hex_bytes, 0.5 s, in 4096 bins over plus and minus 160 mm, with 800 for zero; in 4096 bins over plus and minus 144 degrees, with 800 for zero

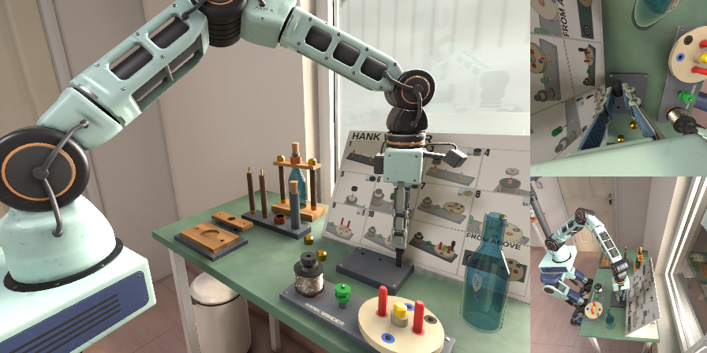R 249 289 527, 0 100 1, -48 1 -88, 18. Base. Camera 1157, -2 27 96, 100 8 0

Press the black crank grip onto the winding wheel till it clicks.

90EAE866E7FC8007A1ED7800800800
